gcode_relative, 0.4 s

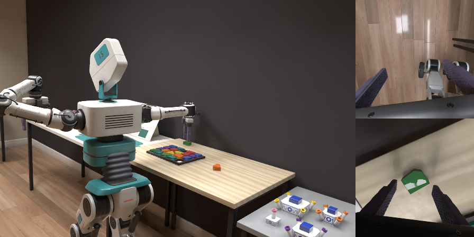R 227 -745 49, 0 0 -100, -91 41 0, 80. L 320 320 227, 0 0 -100, 24 -97 0, 128. Base. Camera -1543 810 656, 76 -62 -19, -63 -78 5

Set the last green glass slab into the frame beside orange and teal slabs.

T1 G91 G1 X-0.3 Y-0.5 Z-16.8
